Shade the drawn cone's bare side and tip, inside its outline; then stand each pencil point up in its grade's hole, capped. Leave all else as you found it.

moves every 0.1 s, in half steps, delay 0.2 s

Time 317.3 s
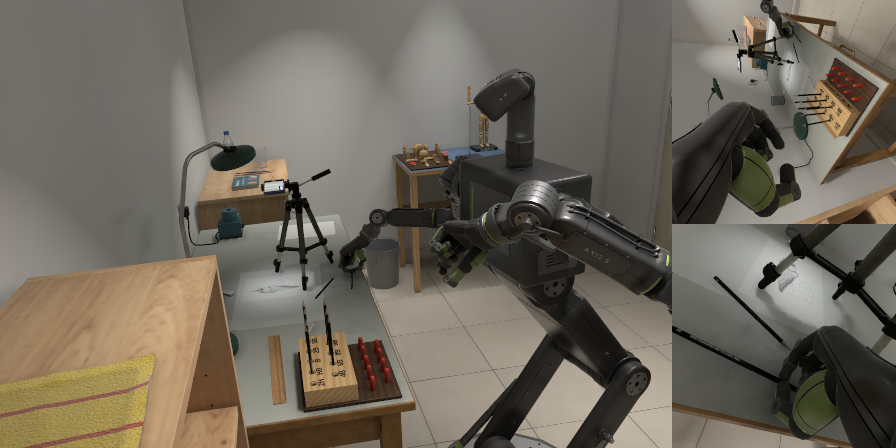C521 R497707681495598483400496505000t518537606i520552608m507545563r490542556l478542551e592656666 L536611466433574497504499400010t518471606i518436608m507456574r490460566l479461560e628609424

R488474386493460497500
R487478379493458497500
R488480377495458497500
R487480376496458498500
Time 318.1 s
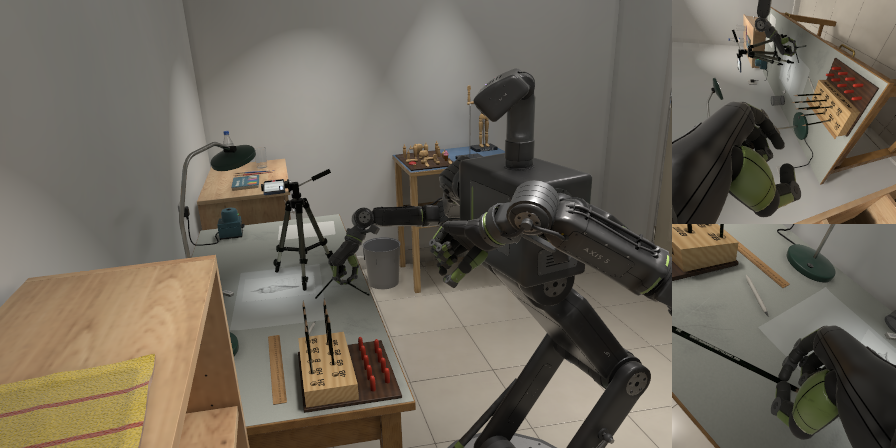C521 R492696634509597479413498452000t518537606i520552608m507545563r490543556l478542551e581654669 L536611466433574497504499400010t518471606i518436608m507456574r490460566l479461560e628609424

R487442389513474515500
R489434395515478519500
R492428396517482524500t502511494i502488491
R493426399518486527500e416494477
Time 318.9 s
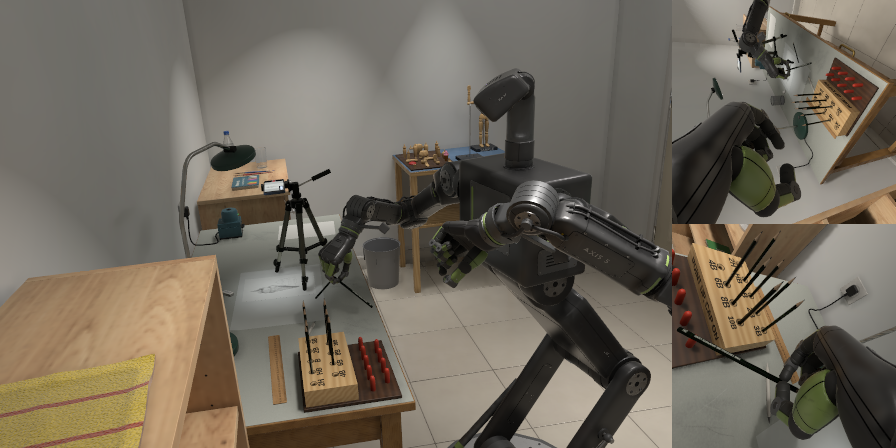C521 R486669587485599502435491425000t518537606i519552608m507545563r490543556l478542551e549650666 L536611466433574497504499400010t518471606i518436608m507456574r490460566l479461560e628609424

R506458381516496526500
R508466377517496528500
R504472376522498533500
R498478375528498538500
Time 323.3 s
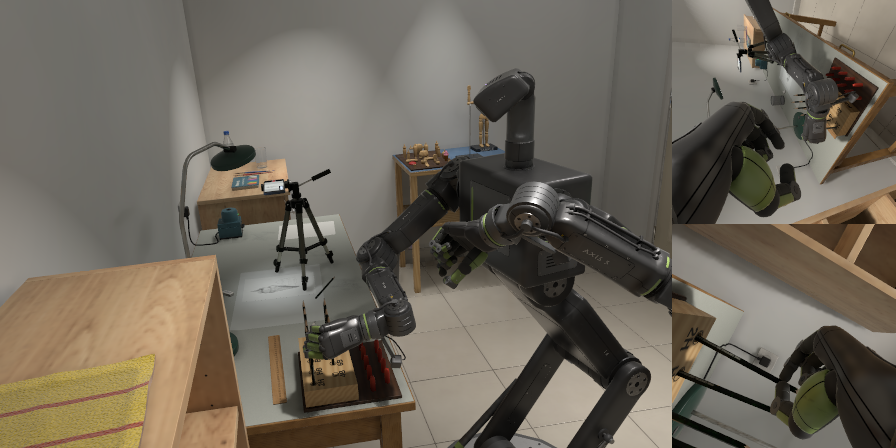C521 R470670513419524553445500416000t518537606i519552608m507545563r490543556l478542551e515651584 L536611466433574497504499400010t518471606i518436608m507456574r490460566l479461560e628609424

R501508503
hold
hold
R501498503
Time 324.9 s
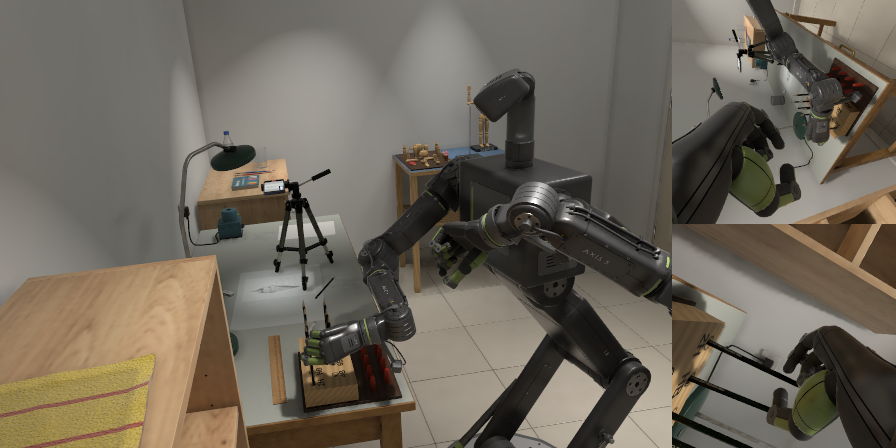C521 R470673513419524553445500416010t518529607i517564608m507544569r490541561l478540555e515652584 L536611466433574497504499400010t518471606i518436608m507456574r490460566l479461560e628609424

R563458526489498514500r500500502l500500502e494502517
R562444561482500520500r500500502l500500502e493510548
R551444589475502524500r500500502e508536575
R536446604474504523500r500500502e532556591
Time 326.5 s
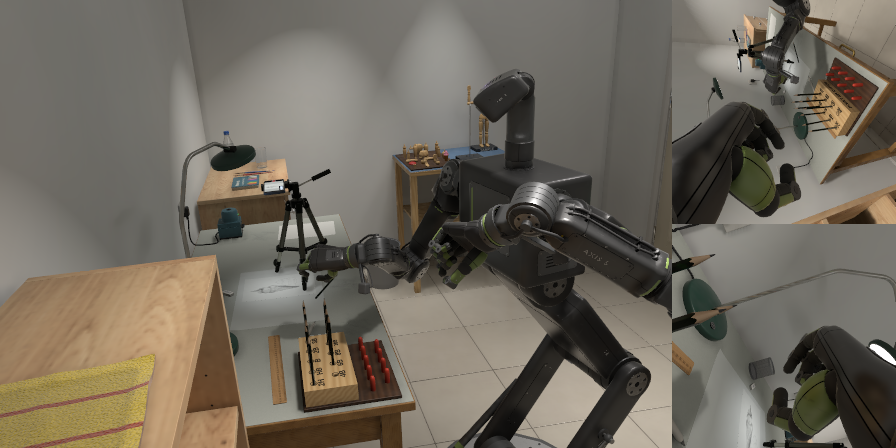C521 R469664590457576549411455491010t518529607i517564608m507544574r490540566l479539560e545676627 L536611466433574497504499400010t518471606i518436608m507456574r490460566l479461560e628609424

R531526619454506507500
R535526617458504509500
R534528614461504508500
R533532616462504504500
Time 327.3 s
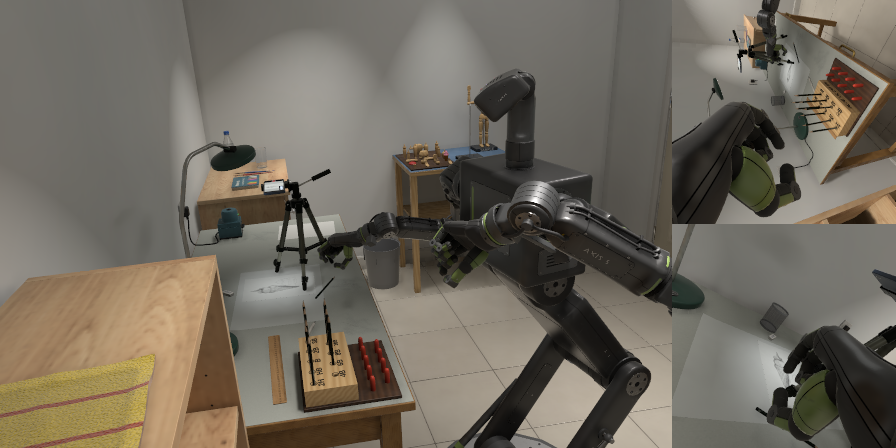C521 R481678637455589503414456526010t518529607i517564608m507544574r490540566l479539560e589664658 L536611466433574497504499400010t518471606i518436608m507456574r490460566l479461560e628609424

R490558604484508474500e481438553
R484564599488508470500
R481564586492506470500
R480560570496506471500
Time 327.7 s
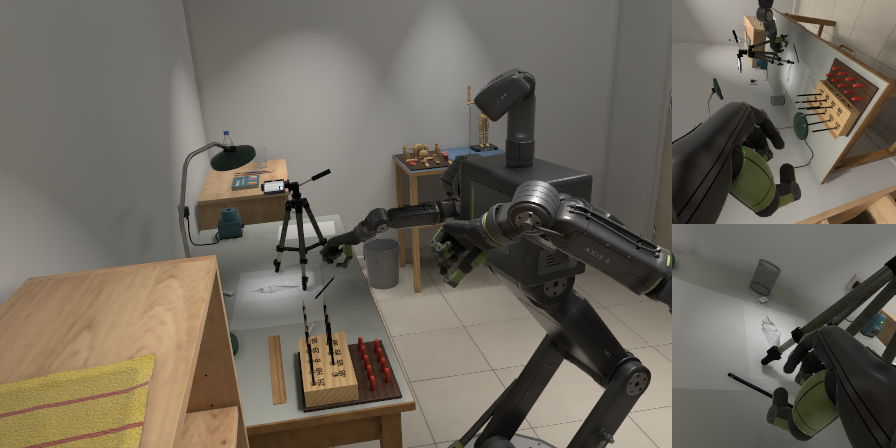C521 R482691660469595490410474536010t518529607i517564608m507544574r490540566l479539560e593650670 L536611466433574497504499400010t518471606i518436608m507456574r490460566l479461560e628609424

R484552548498504477500
R489542528500502487500
R496526513501502494500
R500510504
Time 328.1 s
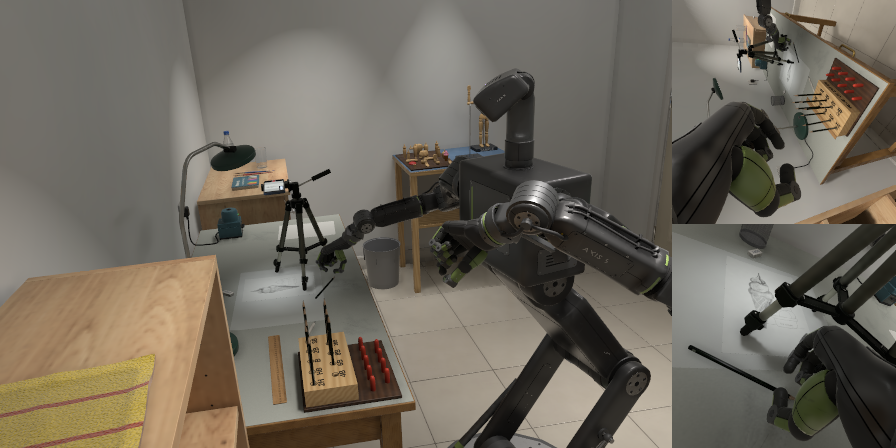C521 R479704674487598487408493539010t518529607i517564608m507544574r490540566l479539560e581641677 L536611466433574497504499400010t518471606i518436608m507456574r490460566l479461560e628609424

hold
hold
hold
hold
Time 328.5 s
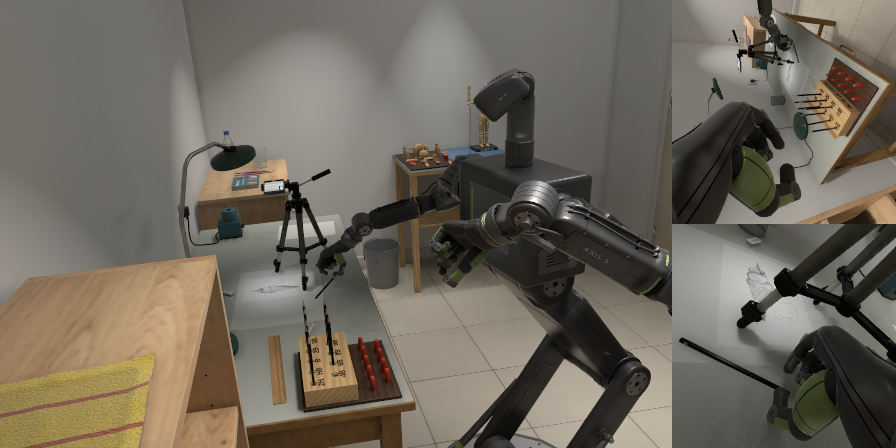C521 R479706675489599487409495540010t518529607i517564608m507544574r490540566l479539560e579641677 L536611466433574497504499400010t518471606i518436608m507456574r490460566l479461560e628609424

R499498497
R498498495
hold
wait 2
R500502500
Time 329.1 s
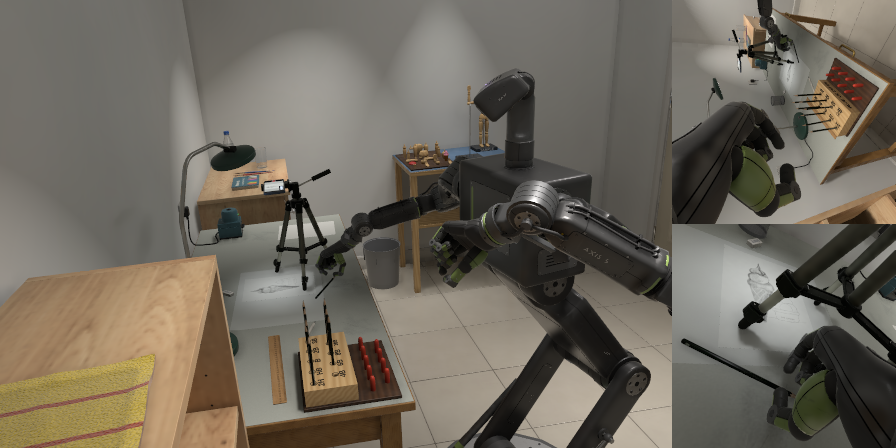C521 R478706674489599487408495540010t518529607i517564608m507544574r490540566l479539560e579642677 L536611466433574497504499400010t518471606i518436608m507456574r490460566l479461560e628609424

R499506502
R498508504
R497506505
R497508505500498500500
R498508504
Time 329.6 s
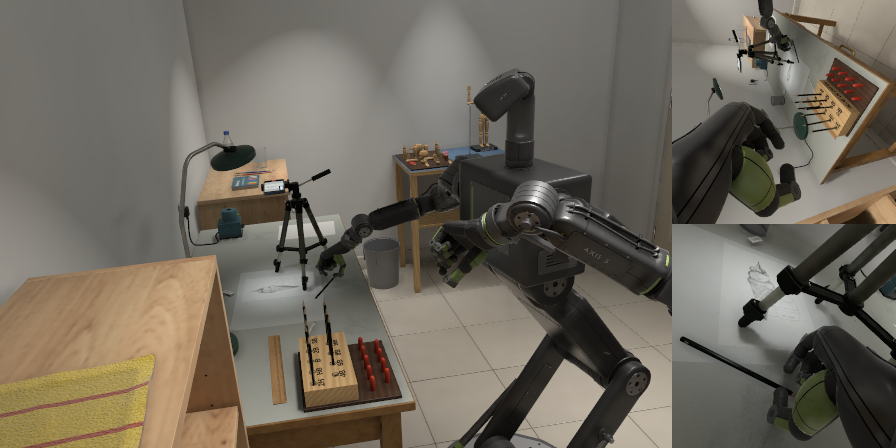C521 R478708675489599487409495540010t518529607i517564608m507544574r490540566l479539560e578642677 L536611466433574497504499400010t518471606i518436608m507456574r490460566l479461560e628609424

R499508502
R500508500
R500510500
R500510500
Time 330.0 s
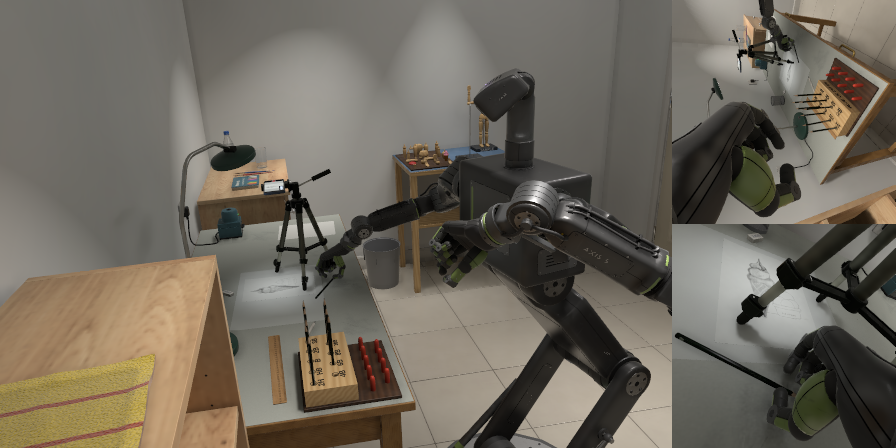C521 R478710676489599487408495539010t518529607i517564608m507544574r490540566l479539560e578642677 L536611466433574497504499400010t518471606i518436608m507456574r490460566l479461560e628609424

R500508500
R500508500
R500508500
R500508500
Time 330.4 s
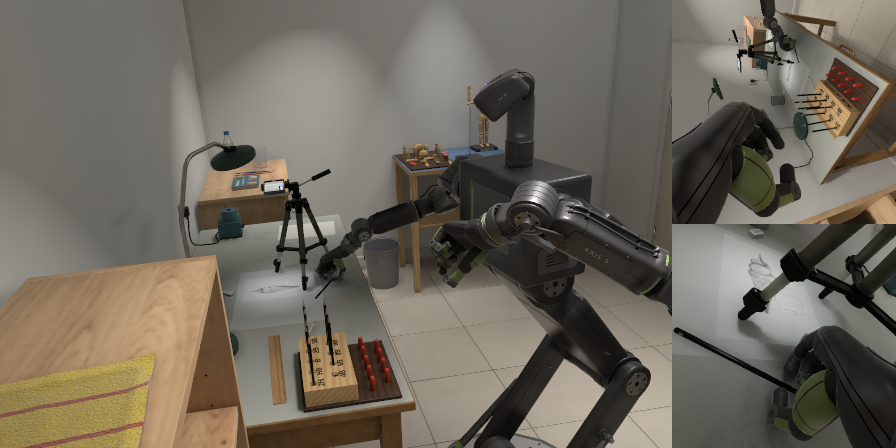C521 R478712676489599487408495539010t518529607i517564608m507544574r490540566l479539560e577643676 L536611466433574497504499400010t518471606i518436608m507456574r490460566l479461560e628609424

R500498500i500500499
hold
hold
hold
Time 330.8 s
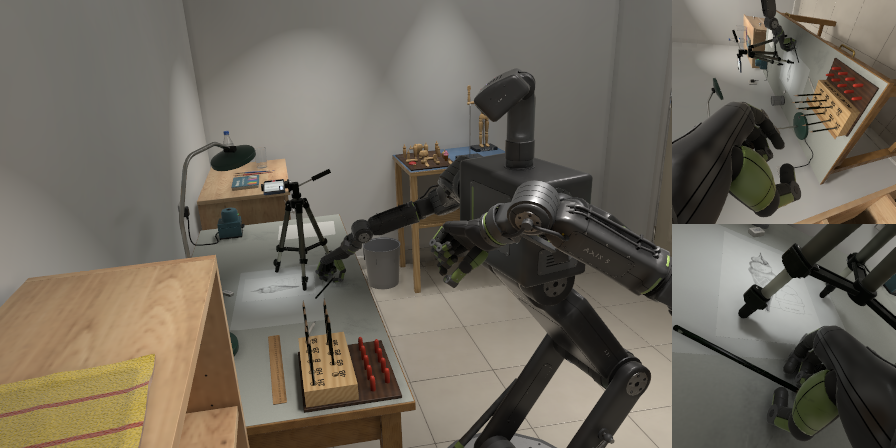C521 R478713676489599487408495539009t518530606i518564608m507544574r490540566l479539560e577644676 L536611466433574497504499400010t518471606i518436608m507456574r490460566l479461560e628609424

R501498498
hold
Rt499503500i500497500
Rt500505500i501495500
hold
Rt500503500i500495500
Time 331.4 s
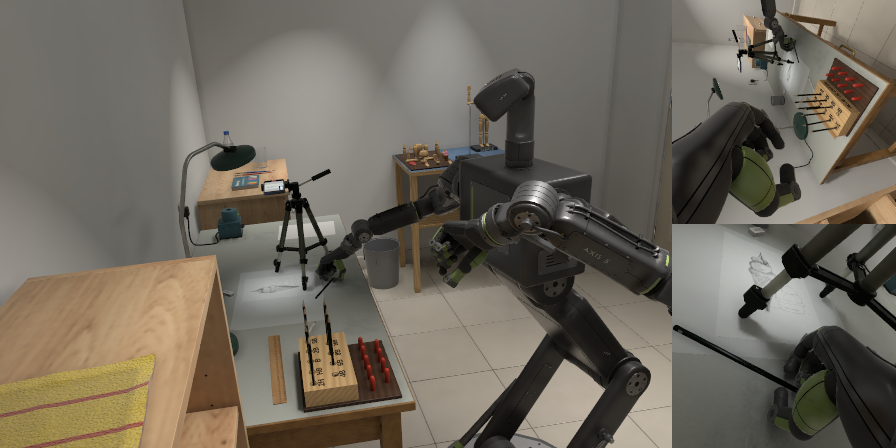C521 R478713676489599487408495539006t517532606i518562608m507544574r490540566l479539560e577644676 L536611466433574497504499400010t518471606i518436608m507456574r490460566l479461560e628609424

Ri500495500
Rt500501500
Rt500502500i501495500
Rt500503500i501495500
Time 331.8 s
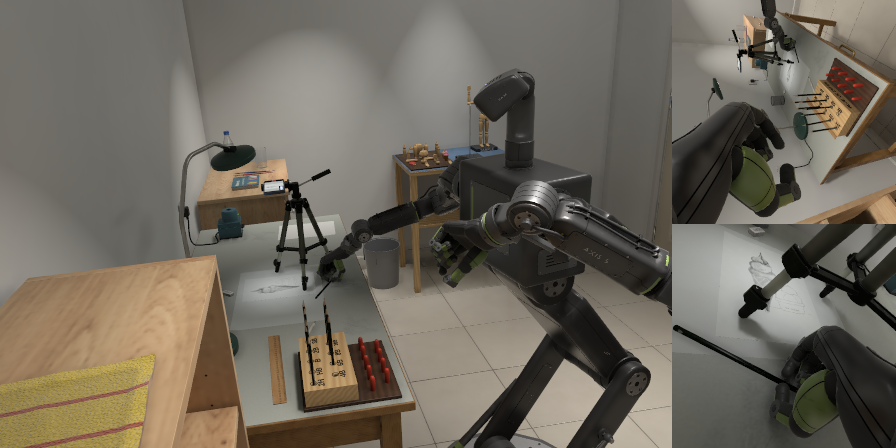C521 R478713676489599487408495539000t518535607i519556608m507544574r490540566l479539560e577644676 L536611466433574497504499400010t518471606i518436608m507456574r490460566l479461560e628609424

Rt500503500
R500500500t500499500i500499500
Rt500501498i500498498l500500499
R500502500t501504497i501496497m500500497r500500497l501500497
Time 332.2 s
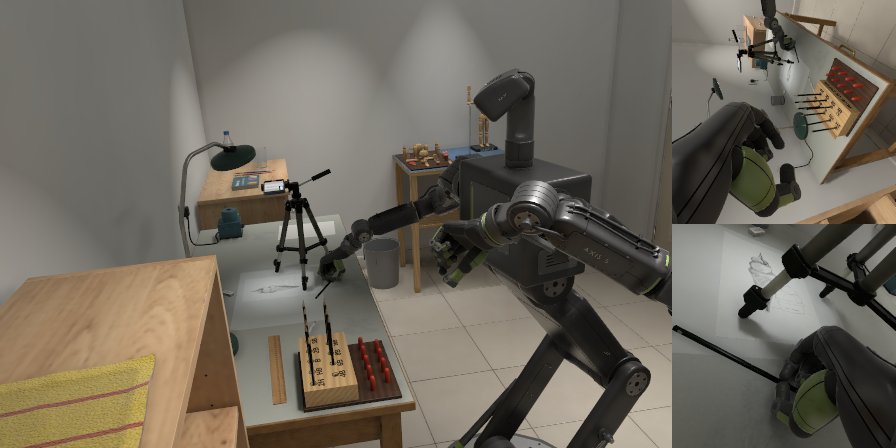C521 R478713676489599487408495539000t518537607i519553609m507544574r490540566l479539560e577644676 L536611466433574497504499400010t518471606i518436608m507456574r490460566l479461560e628609424

Rt501506497i501495497
Ri501495497m500500497r500500497l501501497
R501500498i500494497m500500497r500500497l501500497
R501502498i501494497m500500497
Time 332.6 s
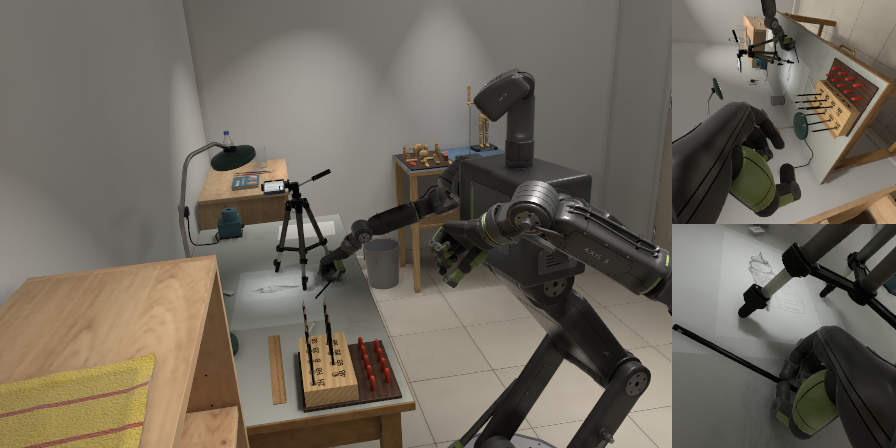C521 R478713676489599487408495539000t518537606i520553608m507544571r490540563l479539557e577644676 L536611466433574497504499400010t518471606i518436608m507456574r490460566l479461560e628609424

Rm500500497r500500497l500500498
Rm500500497r500500497l500500498
hold
Rm500500497r499501498l500501498
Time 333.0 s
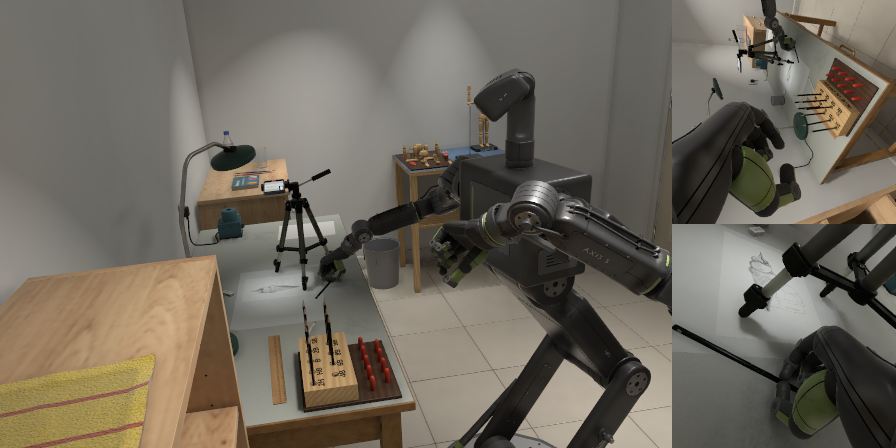C521 R478713676489599487408495539000t518537606i520552608m507544567r491540559l479539554e577644676 L536611466433574497504499400010t518471606i518436608m507456574r490460566l479461560e628609424

hold
hold
R500496500t500507497i500493496m500501498r500501499l500501499
R500490500t500510495i501490493
R499482497t501511494i502489492r500502499l500501499
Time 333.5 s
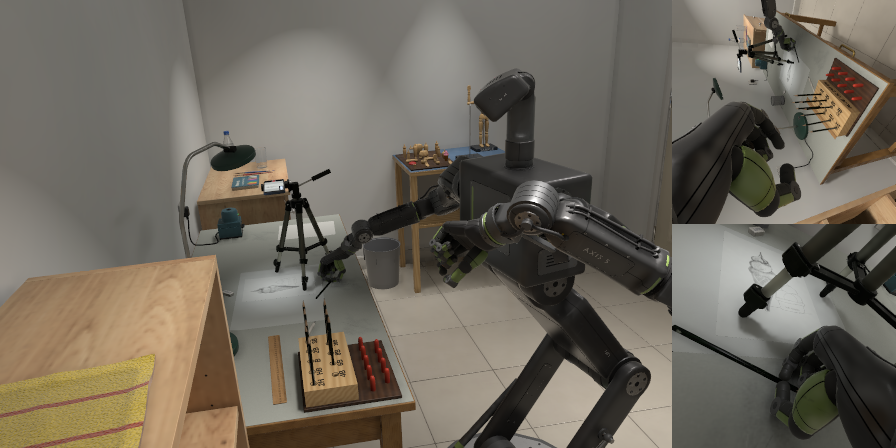C521 R478713676489599487408495539000t518537606i520552608m507544564r490540557l479540552e577644676 L536611466433574497504499400010t518471606i518436608m507456574r490460566l479461560e628609424

R501476494t502512494i503488492
R505468476498494499500
R512462452497486501500
R520464421495476502500
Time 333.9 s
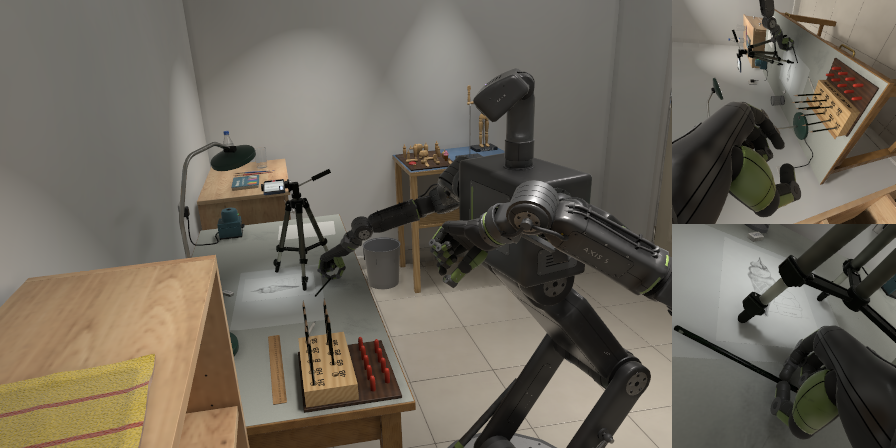C521 R478710675489599487408495539000t518537606i519552608m507545563r490542556l478542551e578643676 L536611466433574497504499400010t518471606i518436608m507456574r490460566l479461560e628609424

R528472396495468502500
R530478381494462504500e512482508
R530484377492460503500
R530488377492458503500
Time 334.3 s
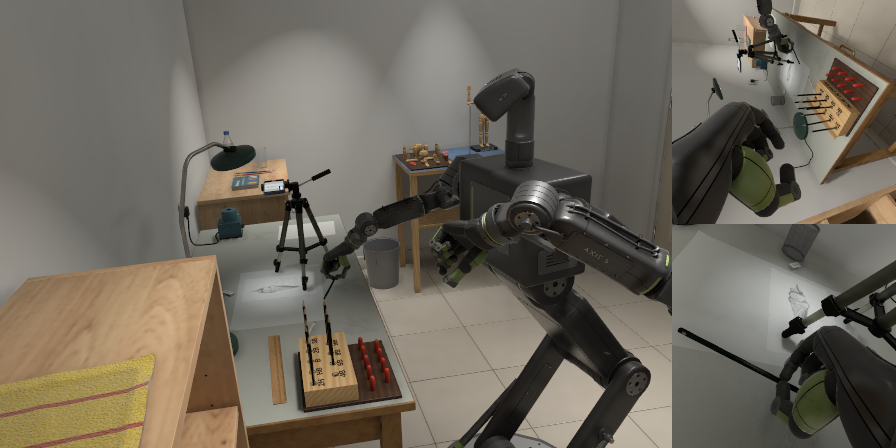C521 R483702656490598482402494520000t518537606i519552608m507545563r490542556l478542551e582640677 L536611466433574497504499400010t518471606i518436608m507456574r490460566l479461560e628609424

R532490378492458503500
R532490378494456504500
R532490378496456505500
R532492378496456503500
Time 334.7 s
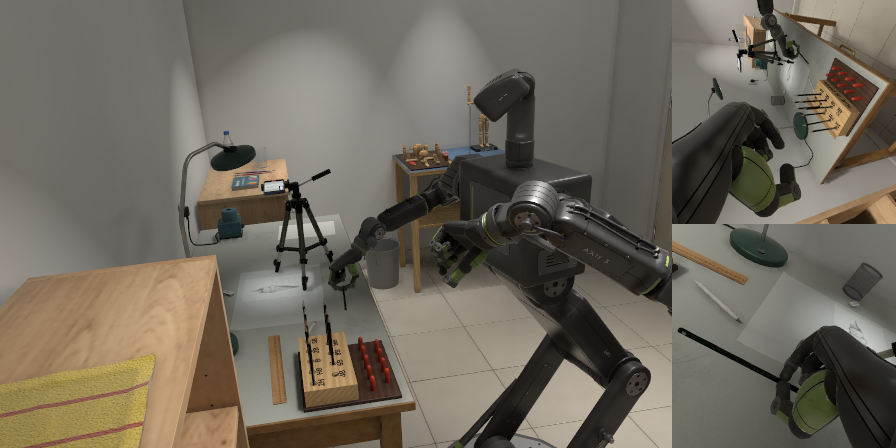C521 R490699626495596474402491485000t518537606i519552608m507545563r490542556l478542551e579637679 L536611466433574497504499400010t518471606i518436608m507456574r490460566l479461560e628609424

R531492380499454502500
R533486381503450504500
R534480383509450504500e427518481
R531468384518452513500e438556459
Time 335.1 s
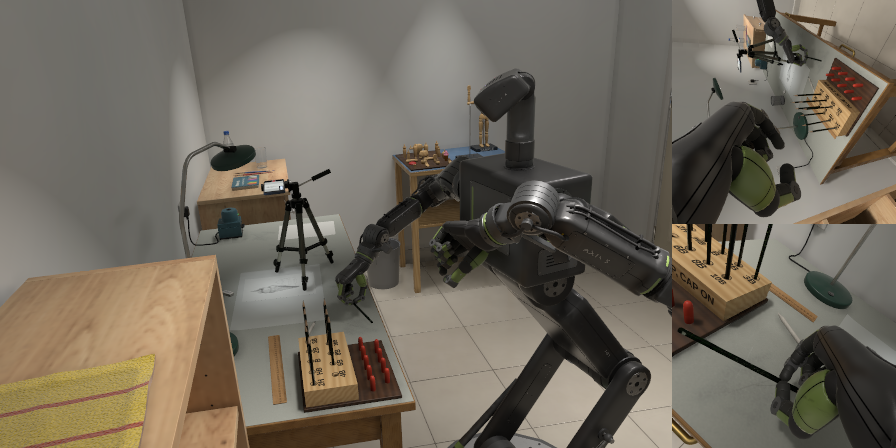C521 R496697602501596473411489456000t518537606i519552608m507545563r490542556l478542551e570636679 L536611466433574497504499400010t518471606i518436608m507456574r490460566l479461560e628609424

R526458382524458523500
R516460379520470532500t501511494i503488491r500501499
R505466378509482536500
R500470376505488536500
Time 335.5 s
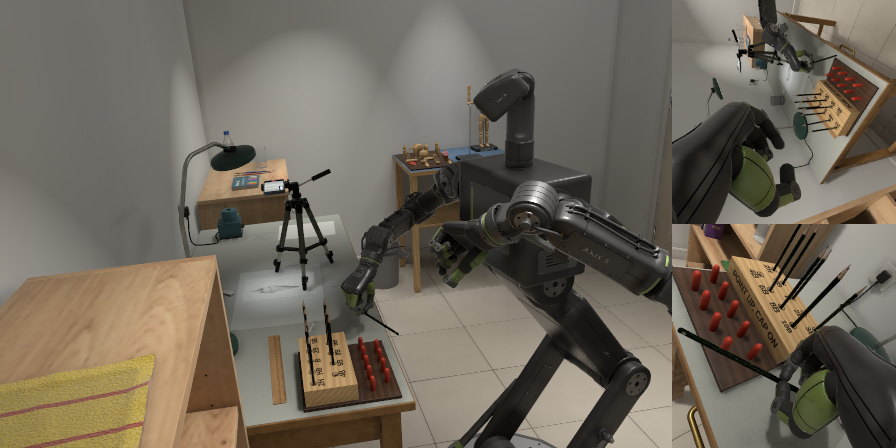C521 R502690576496599487432487428000t518537606i519552608m507545563r490542556l478542551e556647671 L536611466433574497504499400010t518471606i518436608m507456574r490460566l479461560e628609424

R498470375506490538500
R495466378510490543500
R491458380516494545500
R486448391528500549500
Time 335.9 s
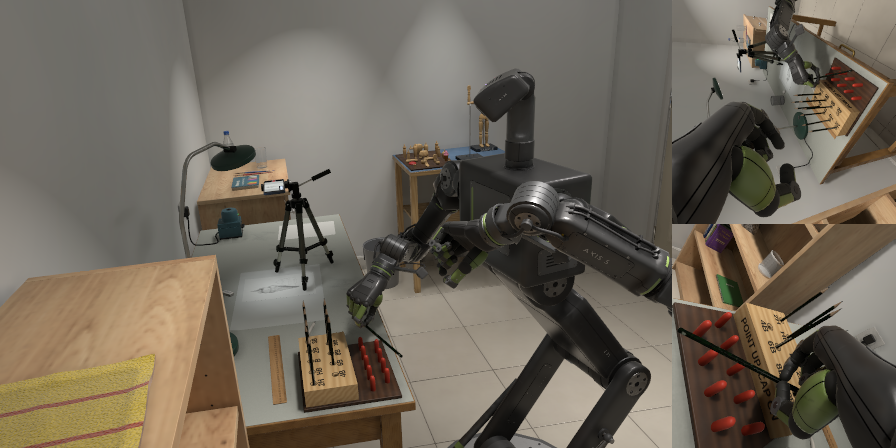C521 R501682545465593492447473420000t518537606i519552608m507545563r490543556l478542551e546672638 L536611466433574497504499400010t518471606i518436608m507456574r490460566l479461560e628609424

R482442403537504553500
R479438423544508552500
R476440444548512548500
R472446462548514543500
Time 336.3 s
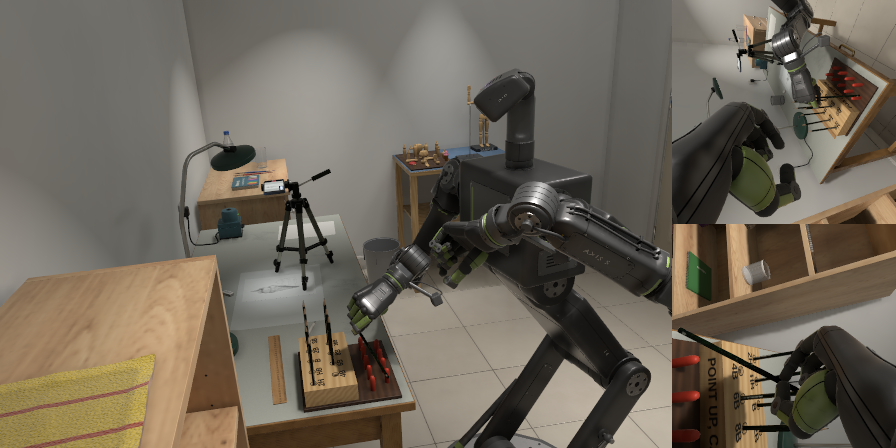C521 R496669524433573516454477414000t518537606i519552608m507545563r490543556l478542551e536674605 L536611466433574497504499400010t518471606i518436608m507456574r490460566l479461560e628609424

R468456474546516542500
R464474487544516537500
R460492501539514530500
R462512510526508519500
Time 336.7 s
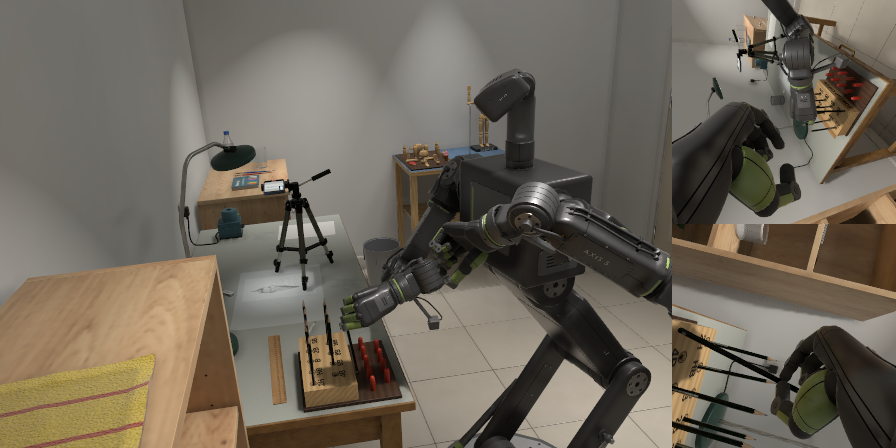C521 R489659519420538546448494415000t518537606i519552608m507545563r490543556l478542551e529667588 L536611466433574497504499400010t518471606i518436608m507456574r490460566l479461560e628609424

R468526516513504511500
R483520512505502504500
Rt500511495
R502498501
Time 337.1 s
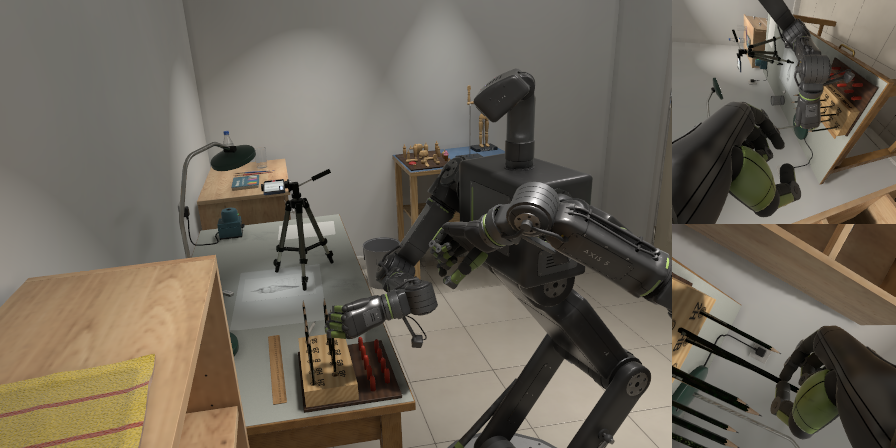C521 R482662521419523554444500417000t518537606i519552608m507545563r490543556l478542551e527665589 L536611466433574497504499400010t518471606i518436608m507456574r490460566l479461560e628609424

hold
hold
hold
R502498505
R501496507
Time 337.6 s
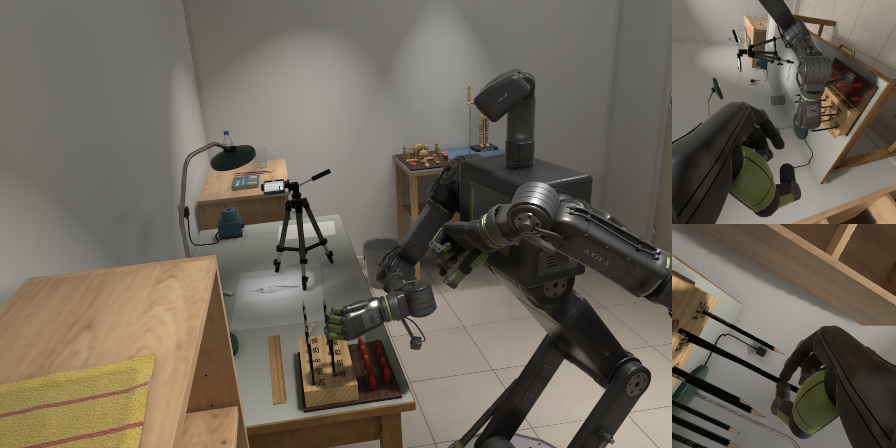C521 R482662520419523554445500417000t518537606i519552608m507545563r490543556l478542551e527665589 L536611466433574497504499400010t518471606i518436608m507456574r490460566l479461560e628609424

R502496505
hold
hold
R502498501
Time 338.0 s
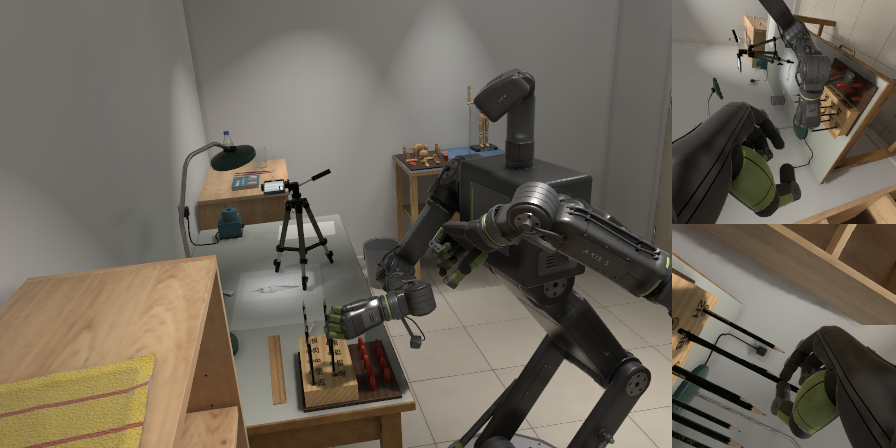C521 R482662521419523554445500417000t518537606i519552608m507545563r490543556l478542551e527665590 L536611466433574497504499400010t518471606i518436608m507456574r490460566l479461560e628609424

R505498498
R507498499
R504504500
R501508503
R501510503
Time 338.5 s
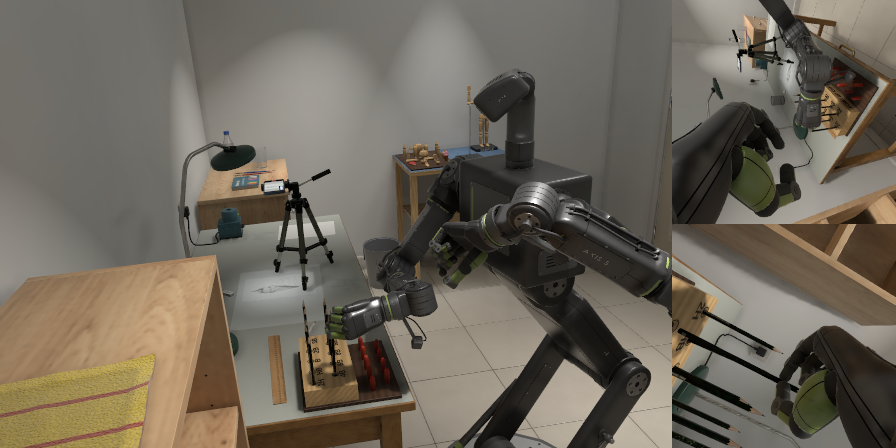C521 R483662520419523554445500417000t518537606i519552608m507545563r490543556l478542551e527666589 L536611466433574497504499400010t518471606i518436608m507456574r490460566l479461560e628609424

R501510503
R501508503
R501508503
R501510503
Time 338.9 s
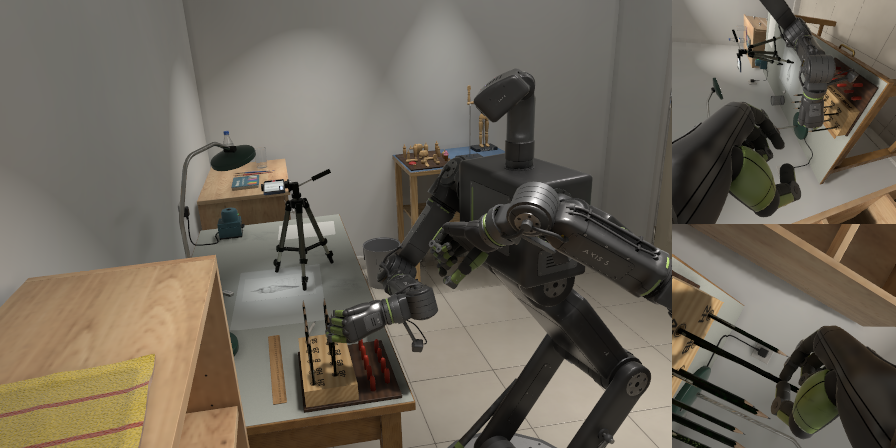C521 R483664520419523554445500417000t518537606i519552608m507545563r490543556l478542551e528666589 L536611466433574497504499400010t518471606i518436608m507456574r490460566l479461560e628609424

R501510503
R501508503
R501508503
R501510503t500510495i503487490
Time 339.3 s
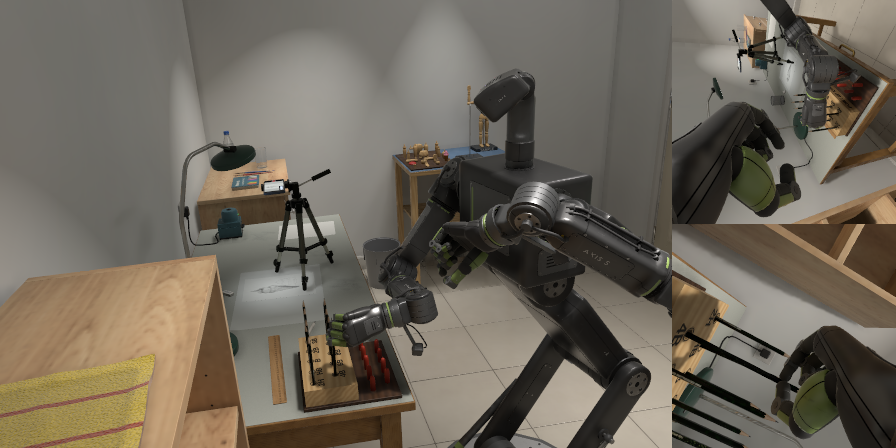C521 R483667520419523554445500417000t518537606i519552608m507545563r490543556l478542551e528667590 L536611466433574497504499400010t518471606i518436608m507456574r490460566l479461560e628609424

R503510504
R503508504
R501508503
R501510503
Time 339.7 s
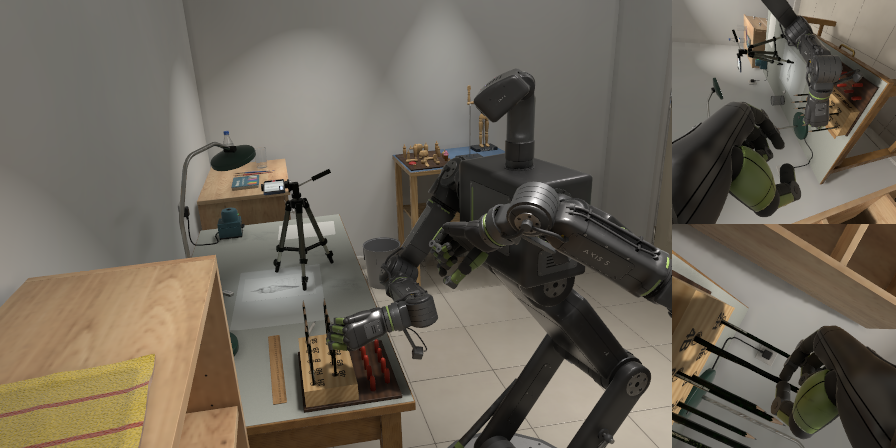C521 R483670521419523554445500417000t518537606i519552608m507545563r490543556l478542551e529668590 L536611466433574497504499400010t518471606i518436608m507456574r490460566l479461560e628609424

R501510503
R501508503
R501506503
hold
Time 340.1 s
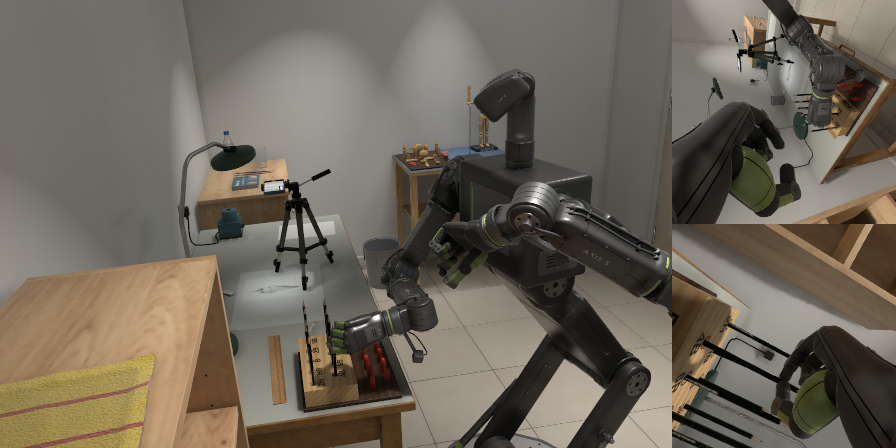C521 R483672520419523554445500417000t518537606i519552608m507545563r490543556l478542551e530668591 L536611466433574497504499400010t518471606i518436608m507456574r490460566l479461560e628609424

hold
Rt500508496i502489492
Rt500503499i501496498
Rt500499500i500501500
